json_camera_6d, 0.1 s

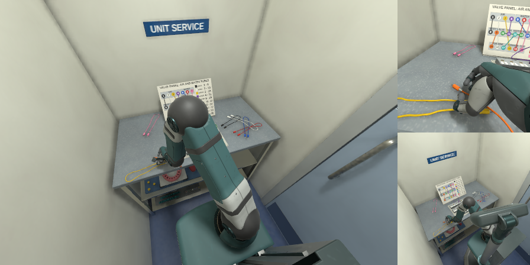R -250 161 812, -58 59 55, -9 -73 68, 12, tips 18 28 106, 18 67 108, 6 43 74. Base. Head -19 47. Camera 740, 0 -68 -73
{"arm": {"position": [-0.250, 0.161, 0.812], "rotation": [-0.807, -0.344, -0.481, -0.094, -0.728, 0.679], "gripper": 0.012, "thumb": [0.018, 0.028, 0.106], "index": [0.018, 0.067, 0.108], "middle": [0.006, 0.043, 0.074]}, "base": [0.000, 0.000, 0.000], "head": [-0.327, 0.820]}

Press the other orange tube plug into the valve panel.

{"arm": {"position": [-0.267, 0.161, 0.830], "rotation": [-0.807, -0.341, -0.483, -0.099, -0.728, 0.679], "gripper": 0.012, "thumb": [0.017, 0.028, 0.106], "index": [0.018, 0.067, 0.108], "middle": [0.006, 0.044, 0.074]}, "base": [0.000, 0.000, 0.000], "head": [-0.327, 0.820]}
